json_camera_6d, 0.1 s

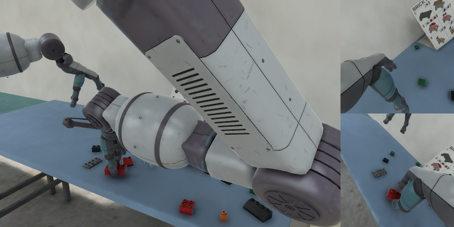R -171 162 812, 1 95 32, 5 -32 95, 12, tips 21 36 153, 23 82 154, 9 54 80. L -341 -58 1086, 0 95 31, -64 24 -73, 119, tips 21 14 152, 30 -130 154, 6 -130 154. Base. Camera 447, -1 -95 -31
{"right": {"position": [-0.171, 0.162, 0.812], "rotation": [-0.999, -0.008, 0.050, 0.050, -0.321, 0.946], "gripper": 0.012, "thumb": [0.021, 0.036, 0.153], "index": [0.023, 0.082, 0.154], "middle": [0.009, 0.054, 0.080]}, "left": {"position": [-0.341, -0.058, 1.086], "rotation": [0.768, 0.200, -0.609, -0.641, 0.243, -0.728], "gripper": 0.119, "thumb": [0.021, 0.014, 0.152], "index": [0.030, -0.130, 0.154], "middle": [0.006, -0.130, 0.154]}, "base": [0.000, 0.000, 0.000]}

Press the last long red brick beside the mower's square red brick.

{"right": {"position": [-0.139, 0.130, 0.813], "rotation": [-0.993, -0.030, 0.116, 0.120, -0.320, 0.940], "gripper": 0.000, "thumb": [0.023, 0.054, 0.148], "index": [0.026, 0.064, 0.149], "middle": [0.009, 0.056, 0.078]}, "left": {"position": [-0.341, -0.057, 1.086], "rotation": [0.768, 0.201, -0.609, -0.641, 0.242, -0.728], "gripper": 0.119, "thumb": [0.021, 0.013, 0.152], "index": [0.030, -0.130, 0.154], "middle": [0.006, -0.130, 0.154]}, "base": [0.000, 0.000, 0.000]}
